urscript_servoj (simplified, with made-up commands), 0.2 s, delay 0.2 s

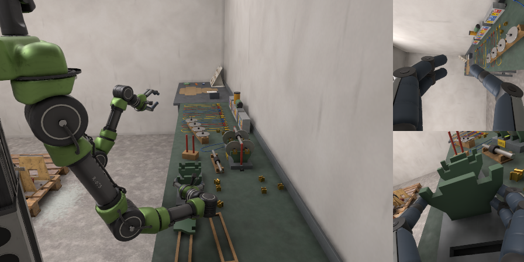R joints -7 14 66 89 -95 9, 574 61 936, 44 87 -22, 84 -48 -24, 102, tips 0 -58 146, 12 63 146, -12 57 148. L joints 25 15 132 0 -98 0, 603 463 1259, 91 42 -2, -2 -1 -100, 35, tips 0 27 145, 12 -26 147, -12 -25 146. Torso joints 679. Base. Camera 66 -910 1600, 47 81 -35, 86 -51 -2
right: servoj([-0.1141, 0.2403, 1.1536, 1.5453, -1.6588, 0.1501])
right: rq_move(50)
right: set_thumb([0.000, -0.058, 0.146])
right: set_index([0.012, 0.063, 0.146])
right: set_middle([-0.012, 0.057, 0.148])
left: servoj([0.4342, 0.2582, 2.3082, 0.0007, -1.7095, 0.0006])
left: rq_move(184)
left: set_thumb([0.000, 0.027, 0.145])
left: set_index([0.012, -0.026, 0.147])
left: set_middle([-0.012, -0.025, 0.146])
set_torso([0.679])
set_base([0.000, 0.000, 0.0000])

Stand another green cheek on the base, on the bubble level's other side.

right: servoj([-0.1144, 0.2450, 1.1259, 1.5430, -1.6575, 0.1275])
right: rq_move(79)
right: set_thumb([0.000, -0.034, 0.147])
right: set_index([0.012, 0.039, 0.148])
right: set_middle([-0.012, 0.039, 0.148])
left: servoj([0.4341, 0.2576, 2.3087, 0.0004, -1.7087, 0.0006])
set_base([0.000, 0.000, -0.0002])
